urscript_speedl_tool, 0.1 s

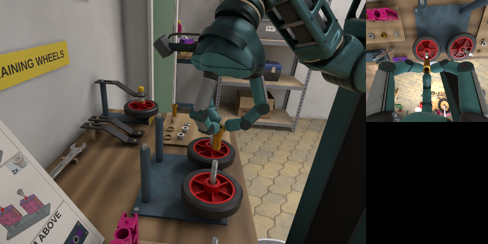R 65 169 330, 0 100 0, 63 0 77, 16, tips 0 -17 137, 14 8 137, -13 7 137. Base. Camera 329, 2 43 90, 100 -4 0

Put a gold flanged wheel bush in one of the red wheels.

speedl(in_tool([-0.003, -0.006, 0.047, 0.00, 0.00, 0.00]), a=5)
rq_move(252)
set_thumb([0.000, 0.000, 0.000])
set_index([0.000, 0.000, 0.000])
set_middle([0.000, 0.000, 0.000])
set_base([0.000, 0.000, 0.00])
